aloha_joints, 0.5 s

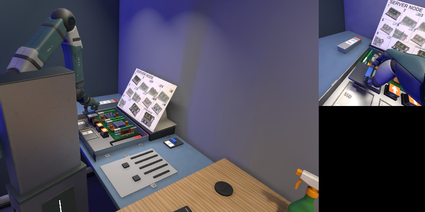R joints 73 43 135 -42 39, 222 -430 941, 42 -11 -90, -23 -97 1, 18, tips 15 24 124, 15 68 125, 7 45 63. Torso joints 766. Base. Camera -821 298 1548, 54 -74 -40, -78 -61 9
[1.282, 0.742, 2.362, -0.737, 0.673, 0.19, 0.015, 0.024, 0.124, 0.015, 0.068, 0.125, 0.007, 0.045, 0.063, 0.766, 0.000, 0.000, 0.000]

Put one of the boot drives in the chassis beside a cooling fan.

[1.283, 0.634, 2.339, -0.488, 0.437, 0.03, 0.017, 0.049, 0.116, 0.019, 0.043, 0.116, 0.007, 0.045, 0.063, 0.766, 0.000, 0.000, 0.000]
